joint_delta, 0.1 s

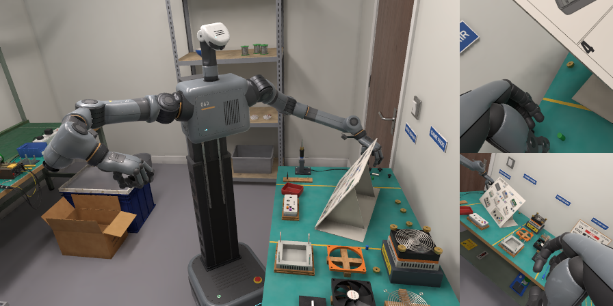R joints 53 98 -57 72 -35 87 106, 500 -419 433, -12 15 -98, 43 90 9, 10, tips 17 28 108, 26 65 109, 6 44 75, -13 40 66. L joints -35 49 31 65 -79 37 124, 289 719 90, 12 6 -99, -93 -34 -13, 22, tips 17 -28 124, 25 -66 125, 6 -66 125, -13 -40 67. Torso joints 765. Base. Camera 1363 -476 910, -83 34 -44, 41 91 -8

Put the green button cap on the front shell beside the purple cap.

R499501500501501500499499t500500499i500500500m500500500r500500500 L541493464454491485495501t500500500i500500500m500500500r500500499 B500500500
